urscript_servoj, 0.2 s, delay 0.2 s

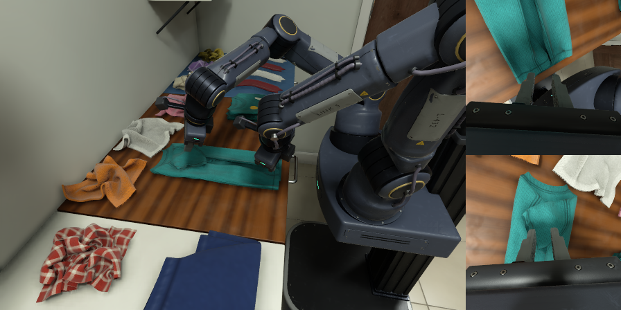R joints -27 67 38 58 -76 89 48, 555 113 901, 39 -27 -88, 25 -89 38, 23. L joints 20 5 23 130 10 47 -28, 310 130 883, -1 -49 -87, -40 -80 45, 26. Torso joints 413. Base. Camera 286 719 1349, 18 -78 -61, -98 -21 -3
servoj([-0.4779, 1.1780, 0.6702, 1.0181, -1.3237, 1.5492, 0.8383]) # right
rq_move(203) # right
servoj([0.3537, 0.0819, 0.3928, 2.2619, 0.1752, 0.8140, -0.4913]) # left
rq_move(194) # left
set_torso([0.413])
set_base([0.000, 0.000, 0.0000])

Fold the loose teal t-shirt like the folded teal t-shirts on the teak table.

servoj([-0.2728, 0.9841, 0.7876, 1.3416, -1.2442, 1.4365, 0.6858]) # right
rq_move(191) # right
servoj([0.3643, 0.0297, 0.3904, 2.2398, 0.0936, 0.8839, -0.6680]) # left
rq_move(189) # left
set_base([0.000, 0.000, 0.0005])
